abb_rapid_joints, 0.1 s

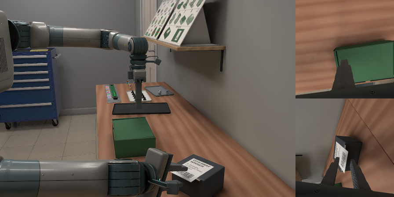R joints 53 36 -58 64 -59 44 22, 804 -169 883, 42 81 -42, -25 -34 -91, 34. L joints 84 48 -88 104 -95 89 76, 596 273 943, -1 0 -100, 33 -94 0, 0. Torso joints 733. Base. Camera 832 -852 1298, -16 95 -27, 99 17 -1
T_ROB_R: MoveAbsJ [53.2,36.2,-58.1,63.9,-59.1,44.1,21.6], vmax, fine, tool0;
T_ROB_R: g_MoveTo 33.9;
T_ROB_L: MoveAbsJ [83.5,47.9,-87.6,104.5,-94.8,88.9,76.0], vmax, fine, tool0;
T_ROB_L: g_MoveTo 0.0;
Set_torso [732.8];
Set_base [0.0,0.0,0.0];

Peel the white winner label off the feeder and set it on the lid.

T_ROB_R: MoveAbsJ [53.6,35.3,-58.3,62.9,-59.4,43.9,21.7], vmax, fine, tool0;
